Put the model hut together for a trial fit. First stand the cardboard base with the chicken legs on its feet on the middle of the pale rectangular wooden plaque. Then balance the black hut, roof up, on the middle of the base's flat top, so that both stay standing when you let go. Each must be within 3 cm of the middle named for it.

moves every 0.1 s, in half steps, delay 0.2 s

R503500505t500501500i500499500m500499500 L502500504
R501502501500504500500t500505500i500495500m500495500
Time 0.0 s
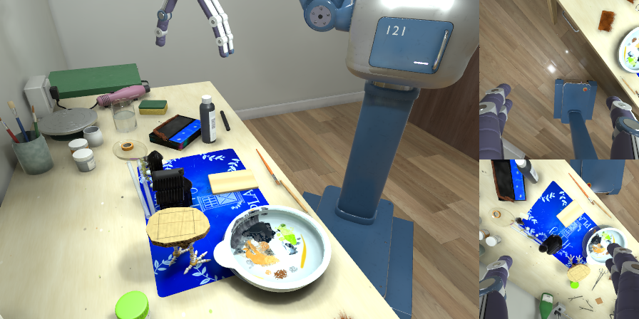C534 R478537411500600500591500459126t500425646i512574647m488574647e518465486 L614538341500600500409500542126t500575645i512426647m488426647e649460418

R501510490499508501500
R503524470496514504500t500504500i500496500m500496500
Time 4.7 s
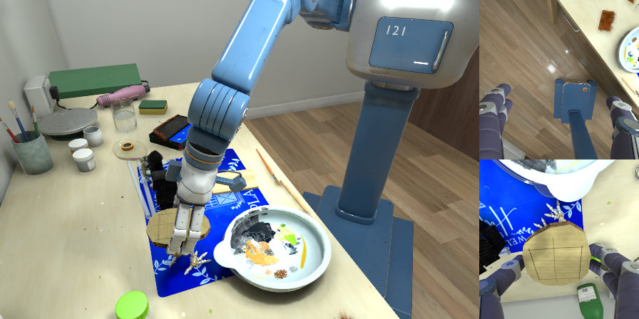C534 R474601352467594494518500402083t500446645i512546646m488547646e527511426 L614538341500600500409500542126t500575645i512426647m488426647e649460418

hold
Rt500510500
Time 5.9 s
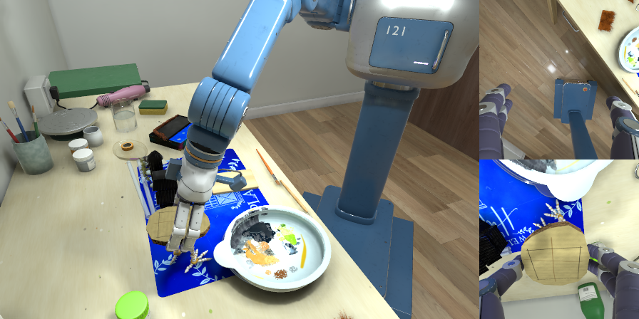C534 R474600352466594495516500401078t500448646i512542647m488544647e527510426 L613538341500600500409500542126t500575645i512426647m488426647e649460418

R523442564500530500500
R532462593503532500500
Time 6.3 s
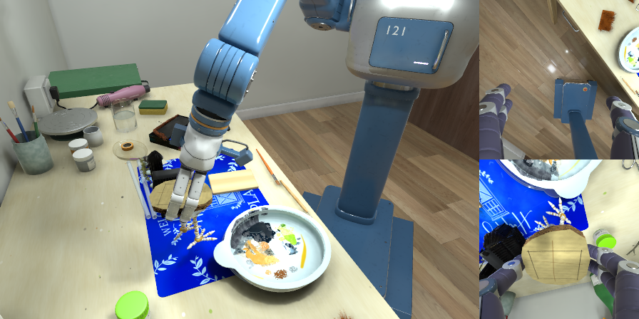C534 R477588361466594500499499400077t500448646i512541647m488544647e529499430 L614538341500600501409500542126t500575645i512426647m488426647e649460418

R534498606500528500500t500509500
R534500603503528500500i500496500
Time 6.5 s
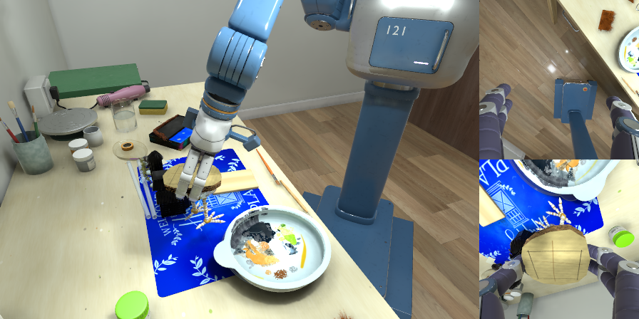C534 R480587371466594503488499401077t500448646i512540647m488544647e531489435 L614538341500600500409500542126t500575645i512426647m488426647e649460418

R534500606503528500500
R534498606501528499500
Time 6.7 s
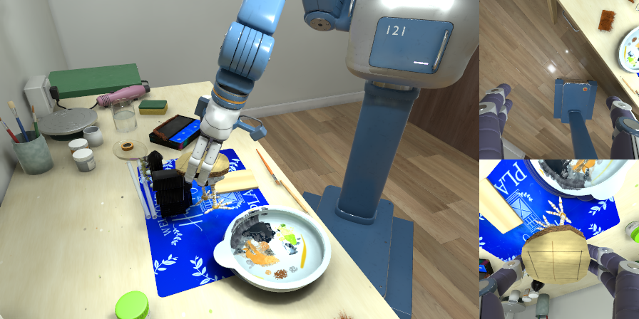C534 R484587382467594506478499402077t500448646i512541646m488544647e532482440 L614538341500600501409500542126t500575645i512426647m488426647e649460418

R533498604500528500500
R532502602500528500500
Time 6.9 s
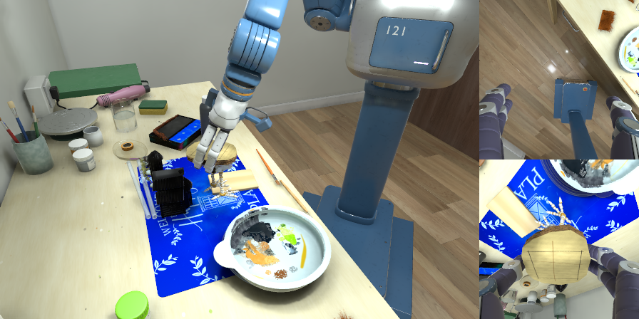C534 R488587393467594510469499405077t500448646i512541647m488544647e533477445 L614538341500600501409500542126t500575645i512426647m488426647e649460417

R529516588503528500500t500510500i500494499m500490499
R522532571503528500500
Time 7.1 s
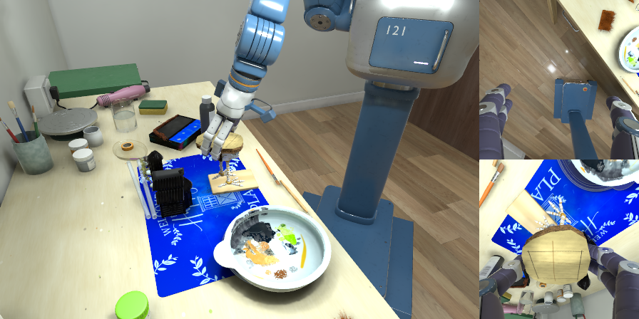C534 R491587404469594512459499409077t500448646i512541647m488544647e533472450 L614538341500600500409500542126t500575645i512426647m488426647e649460417

R511536542501522499500
R504530520500512500500
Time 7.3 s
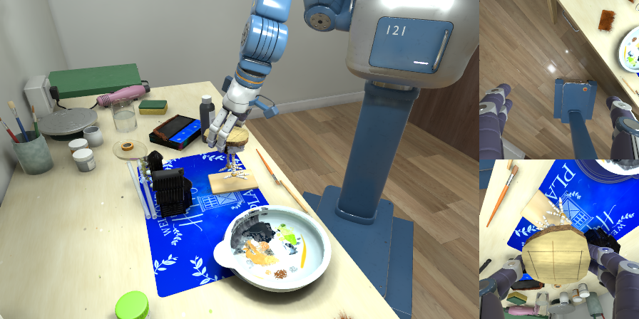C534 R494589412470594516450499413077t500448646i512541646m488544647e533470454 L614538341500600500409500542126t500575645i512426647m488426647e649460417

R500516508501506501500t500509500i500496500m500491499
hold
